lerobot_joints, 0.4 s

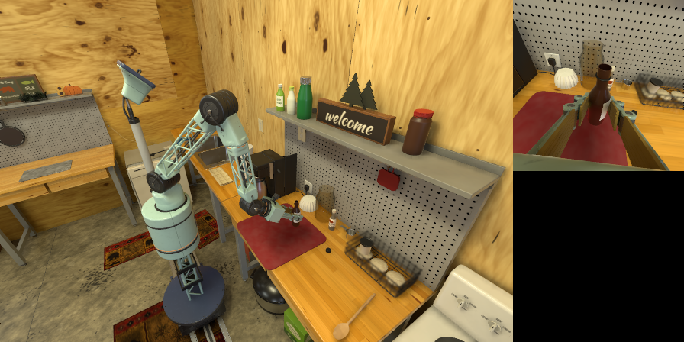R joints 58 43 130 -61 -51 8, 614 -495 1132, 82 -2 -57, -2 -100 -1, 45. Torso joints 311. Base. Camera -47 -1288 2033, 41 76 -51, 86 -50 -6
{"j1.pos": 57.9, "j2.pos": 42.6, "j3.pos": 130.1, "j4.pos": -61.5, "j5.pos": -51.2, "j6.pos": 8.3, "grip.pos": 26, "t1.pos": 311.5, "forward.pos": 0.0, "left.pos": 0.0, "turn_left.pos": 0.0}

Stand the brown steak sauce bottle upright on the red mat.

{"j1.pos": 58.5, "j2.pos": 50.9, "j3.pos": 128.2, "j4.pos": -59.5, "j5.pos": -54.4, "j6.pos": 1.0, "grip.pos": 20, "t1.pos": 311.6, "forward.pos": 0.0, "left.pos": -0.1, "turn_left.pos": 0.0}
